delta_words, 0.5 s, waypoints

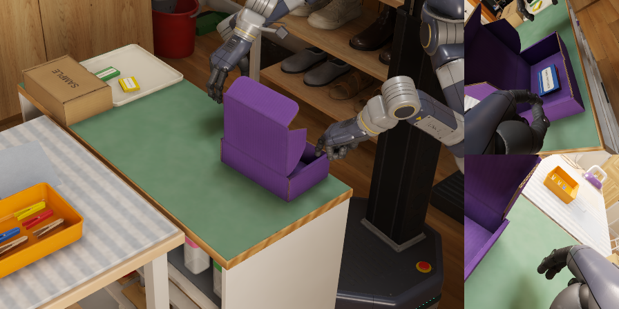R 10 1010 1632, 0 100 0, -75 0 -67, 70, tips 15 4 124, 23 89 125, 7 89 125, -10 40 66, -21 39 60. L 257 1015 1345, 3 100 -2, 89 -3 -46, 0, tips 33 -78 94, 29 -110 121, 5 -41 63, -10 -38 59, -22 -37 55. Base. Camera 1954, 1 59 80, 100 -1 0

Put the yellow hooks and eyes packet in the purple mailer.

R left 122 down 1 away 79 cw 10 close 6t500505500i500496500m500496500r500500500l500500501 L right 0 tipaway 0t500500500i500500500m500500500r500500500l500500500 B500500500
